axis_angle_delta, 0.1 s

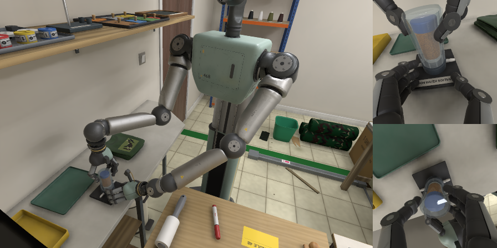R 590 -272 117, -1 0 -100, -100 5 1, 55, tips 0 -37 145, 23 25 147, 0 36 147, -23 27 147. L 577 -223 35, 23 -85 -47, -97 -14 -21, 66, tips 0 43 145, 23 -41 146, 0 -41 146, -23 -40 147. Base. Camera 937 374 827, -70 -46 -54, -58 82 6

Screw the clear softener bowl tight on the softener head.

right position: 0.0 0.0 0.0; rotation: 0.00 0.00 -1.00 19.5; gripper: 5.1; thumb: 0.0 0.4 -0.1; index: 0.0 -0.2 -0.1; middle: 0.0 -0.2 -0.1; ring: 0.0 -0.2 -0.1
left position: -0.1 0.0 -0.3; rotation: 0.34 0.93 -0.09 0.5; gripper: 6.7; thumb: 0.0 0.2 0.0; index: 0.0 0.0 0.0; middle: 0.0 0.0 0.0; ring: 0.0 0.1 0.0
base: 0.0 0.0 0.0
